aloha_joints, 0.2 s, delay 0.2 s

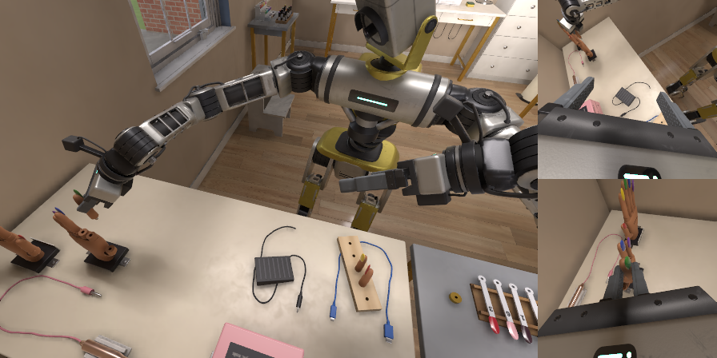R joints 70 48 -54 72 -154 82 63, 632 -482 1025, 51 -56 -65, -75 -66 -1, 16. L joints 76 39 -43 106 112 -82 124, 403 48 1161, -2 -78 -63, -82 37 -44, 110. Torso joints 398. Base. Camera 725 33 1471, -59 -31 -74, -47 88 1
[1.334, 0.683, -0.755, 1.856, 1.953, -1.436, 2.167, 1.00, 1.225, 0.836, -0.942, 1.263, -2.683, 1.436, 1.102, 0.14, 0.398, 0.000, 0.000, 0.000]

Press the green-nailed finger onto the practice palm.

[1.332, 0.684, -0.755, 1.857, 1.952, -1.435, 2.165, 1.00, 1.251, 0.837, -0.982, 1.199, -2.666, 1.389, 1.098, 0.00, 0.398, 0.000, 0.000, 0.000]
